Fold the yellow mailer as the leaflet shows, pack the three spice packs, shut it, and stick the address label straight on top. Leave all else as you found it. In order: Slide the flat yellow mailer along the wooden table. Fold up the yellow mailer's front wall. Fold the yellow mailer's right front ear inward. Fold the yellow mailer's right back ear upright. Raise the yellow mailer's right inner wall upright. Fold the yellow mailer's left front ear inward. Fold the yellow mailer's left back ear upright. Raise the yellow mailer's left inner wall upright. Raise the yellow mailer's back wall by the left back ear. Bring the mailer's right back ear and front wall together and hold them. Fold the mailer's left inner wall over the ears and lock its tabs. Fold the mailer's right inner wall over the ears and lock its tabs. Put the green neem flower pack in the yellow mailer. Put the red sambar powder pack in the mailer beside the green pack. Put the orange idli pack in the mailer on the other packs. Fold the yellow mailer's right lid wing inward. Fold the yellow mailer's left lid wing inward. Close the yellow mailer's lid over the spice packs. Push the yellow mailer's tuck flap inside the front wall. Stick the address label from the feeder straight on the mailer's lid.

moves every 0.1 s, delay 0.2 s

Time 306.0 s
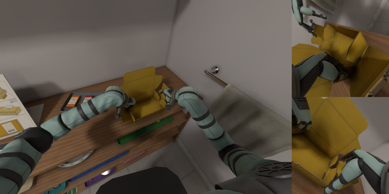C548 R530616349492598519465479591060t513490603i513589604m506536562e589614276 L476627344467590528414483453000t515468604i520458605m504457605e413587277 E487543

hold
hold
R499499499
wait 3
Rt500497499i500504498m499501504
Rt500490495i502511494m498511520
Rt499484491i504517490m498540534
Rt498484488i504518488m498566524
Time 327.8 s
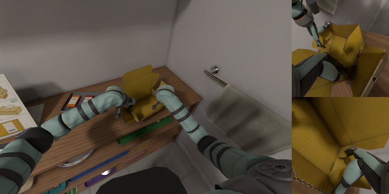C548 R528631358533594510463503593080t502472592i521612589m502612590e570616284 L476627345467590528414483453000t514467604i519457605m504457605e414588278 E487543

hold
Rt504499501
Rt505499501
Ri498499501
R500499500498500503500
R500496501493500506500
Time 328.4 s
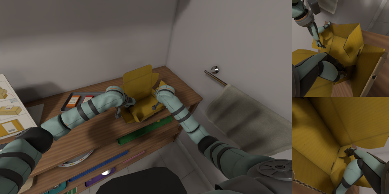C548 R528631358532594510464503593080t502471591i522612588m502612590e570616284 L476627344466590528414483453000t514467604i519457605m504457605e413588277 E487543

R500493501489500509500t504498499i498499501
R500490500488500510500i498500500
R500490499488500509500t500499499
R500490499489499509500t499500499
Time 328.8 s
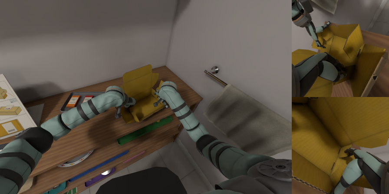C548 R527630358525597500462509592080t506471591i520611589m502611590e568615285 L476627344467590528414483453000t515467604i519457605m504457605e413587277 E487543

R501490499493499509500m501500500
R502488499500499508500t501499499i500499500
R503490498506498507500t505499499i499499500
R503493497508497506500m501499500
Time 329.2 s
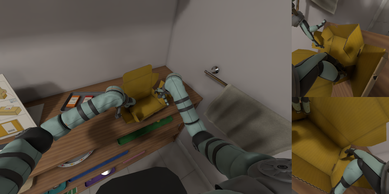C548 R527626357511598485459518589080t506470590i519611589m502612590e565613288 L476627344467590528414483453000t515467604i519457605m504457605e413587277 E487543

R503496498507498504500t504499499i499500500
Rt503500499
hold
R500499499
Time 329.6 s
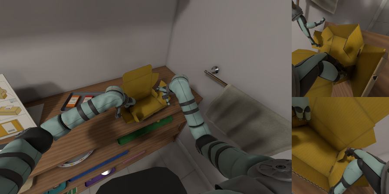C548 R528623357502600495455506589080t511469589i518610589m503611590e569615284 L476627344466590528414483452000t515467604i519457605m504457605e413587277 E487543

hold
hold
R503503494507501503500 L500502499t502474486i497518490m500504498
R506507489513502506500 L500504498t504464477i497525485m500508496
R507509488515502507500 L500505498t504463475i497526484m500508495
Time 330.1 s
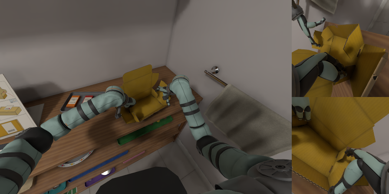C548 R528623357502600495455505589080t513469588i518611589m503610590e569615284 L476627344466590528414483452000t515467604i519457605m504457605e413587277 E487543

R506510489516502508500 L500506499t505463475i498525484
R504513493516502508500 L500507499m499508496
R501514499515501506500 L499508499
R497510504510500504500 L499508499
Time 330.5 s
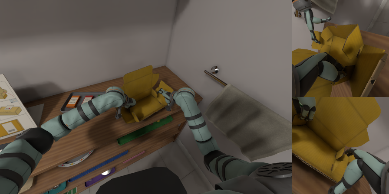C548 R530627353492598517459481589080t513469588i518610589m503611590e575622269 L476628344467590528414483453000t514467604i517457605m505458604e413588277 E487543

R494504508505500502500 Lt505465478i498523486m502510494
R494500509502500501500
R495498507501500501500
R495497506500500500500t501500500
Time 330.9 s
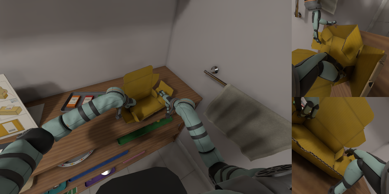C548 R529631356486594532461465585080t513469588i518610589m503611590e576624262 L476628345467590529414483453000t513467604i517457605m502459604e414588277 E487543

R496497506499500499500
R496498506
R495499507499500500500
R495500507498500500500
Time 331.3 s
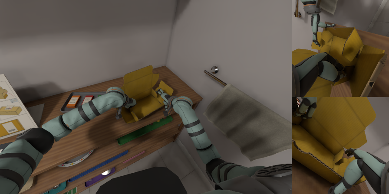C548 R527631359486594532461465585080t513469588i518610589m503611590e575624265 L476628345467590529414483452000t513467604i518457605m503459604e414588277 E487543

R495500506t501500501
R495500506
R495501507499499499500
R494500507
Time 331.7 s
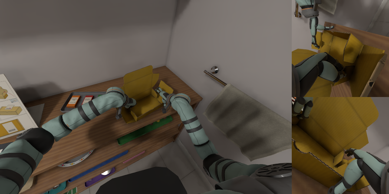C548 R525630361486594530461467586080t513469588i518610589m503611590e573623268 L476628345467590529414483452000t513467604i518457605m503459604e414588277 E487543

R495499505
R497499503
Rt499500500
hold
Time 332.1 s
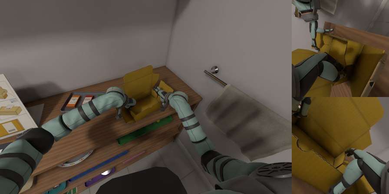C548 R523630364487595529460468586080t514469589i518610589m503611590e571622271 L476628344467590529414483452000t513467604i518457605m503459604e414588277 E487543

hold
R499500500497500499500
R500501499494500497500
R500502499493500497500
R500502500493500497500
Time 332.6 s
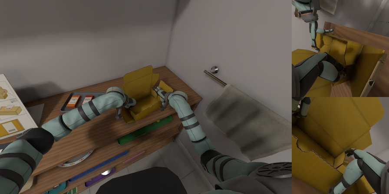C548 R523630364487595528459469586080t512469589i518610589m503611590e571622272 L476628345467590529414483452000t513467604i518457605m503459604e414588277 E487543

R500501500493500496500
R500503499492500496500t501500499i499498501
R500504500492500496500i499496503
R501505500492500495500i500494505
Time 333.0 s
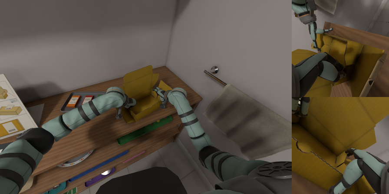C548 R524631363491598518458480588080t512469589i518613587m503611590e570620276 L476628345467590529414483452000t513467604i518457605m503459604e414588278 E487543

R502506501495500491500i500492507
R502507502499499486500i500490508
R502507503501498483500t501500500i500488510
R502507503501498484500i501486511
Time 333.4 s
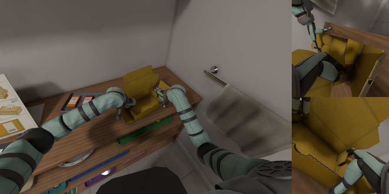C548 R524631363498599513456487589080t513469588i517617583m503611590e569619279 L476628345467590529414483452000t513467604i518457605m503459604e414588278 E487543

R501507503498499489500i502484513m501500501
R501507503496500494500t501500501i503482513
Ri503481514
Rt500500501i504480514m502501500
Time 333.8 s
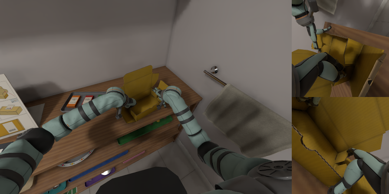C548 R525631363514597521452488587080t514469588i515617584m502610591e569619280 L476628345467590529414483452000t513467604i518457605m503459604e414588278 E487543

Rt499500500i504479514 Lt504472485i498518490m501508495
R501509502495501497500t499500500i504477514 L498506499t501490496i499506497m500503498
Rt499500500i505476514m502501499 L498505499t500501500i500499500m500499500
R501510501495501498500i505475514 L499504500i500499500
R502511501496501498500i505475514m502501498 L499502500t500502500i501499500m500499500
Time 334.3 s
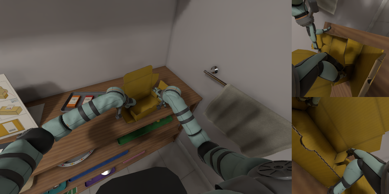C548 R525630364514596522452487587080t513469589i515615585m503610592e569619280 L476628345467590529414483453000t513467604i517456605m503458604e414588278 E487543

R502511501t499500500i505474515 L499499500t501502500i500499500m500498500
R502511501495500497500i505473515m502501499 L499495500t500505500i500495500m500493500
Ri505472515 L503478498500499499500t500510500i500488499m500486500
R502511500t501500500i505472515 L507463496499497497500t500515500i500481498m500481500
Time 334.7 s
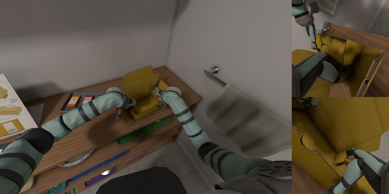C548 R525630364513596524452485587080t512469589i516614586m503610591e570619279 L476629344467590528414483453003t513470604i518453606m503455604e414588278 E487543

Ri505471515 L510466498498492493500t500518501i500481500m500481501
Ri506470515 L511476501498489490500t500519501i500483501m500483501
Ri506469515 L511482502498488489500t500514500i500488501m500487500
Ri505468515m501501500 L511485503498487488500m500492500
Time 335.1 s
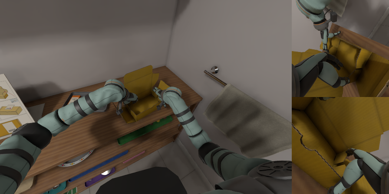C548 R525630364513596524452484586080t512469589i517614587m504611591e570619279 L480616343472593524417489446040t513487605i518433605m503434605e413584280 E487543

Ri505467515 L511486504499487488500
L509487503499489489500
Rt500501499i505466515 L506492502499493493500
Ri500497501
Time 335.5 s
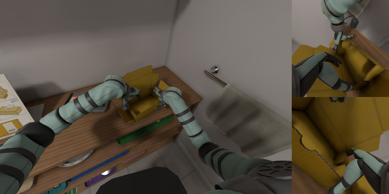C548 R525631363513596524452485587080t512469589i520600595m504611591e570619278 L485609344484597518428501431060t513497604i518424605m503424605e415584281 E487543

Ri502506499
Rt501500500i499511497
Rt502499499i498512496m500499500
Ri496516493
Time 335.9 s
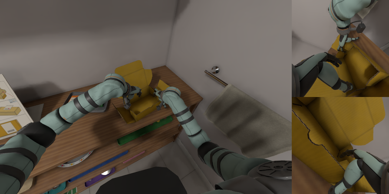C548 R525633362515597520452490587080t512470589i523587601m504612590e570619277 L486608343488598517431504428061t513497604i518424605m503424605e416584279 E487543

Rt500499500i496516492m499499500
Ri497512493 L500500498
L500499497
hold
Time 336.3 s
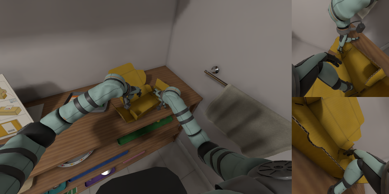C548 R526633363516597519452490587080t513469589i519606593m504611590e569619278 L486608343488598517431504428061t513497604i518424605m503424605e416584280 E487543

Ri500501499
hold
R500495498 L496499501498500500500t500493500i500505500m500506500
R502489497 L490500504495501499500t500488500i500510500m500511500
R503485496500500501500 L486500506492501499500t500487500i500511500m500512500
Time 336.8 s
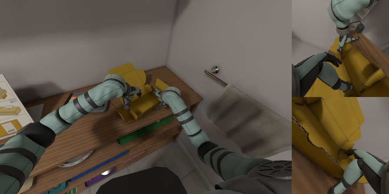C548 R526633363516597519452490587080t513469589i518610590m504611590e569619278 L486608343488598517431504428061t513497604i518424605m503424605e416584280 E487543

R502483496500499503500 L484500507491501498500t500490500i500511500m500510500
R502484497500498505500 L484500507491501498500t500490499i500506499m500503499
R502486498500498506500 L484500506492501499500t500501500i500502500m500502500
R502487499500498507500 L485500506492501499500t500499500i500502500m500501500
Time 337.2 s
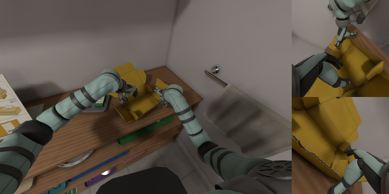C548 R526628361513597519451489587080t513469589i518610590m504611590e570618278 L481609345490599506430497429036t513485604i518436606m503436605e414582280 E487543

R501488500500497508500 L485501506492501498500t501485497i500512498m500507499
R501489500500497508500 L485502507492501498500t500499500i500501500m500502500
R500489499501497507500 L485504506492501499500
R500489499501497507500 L488507504494500500500
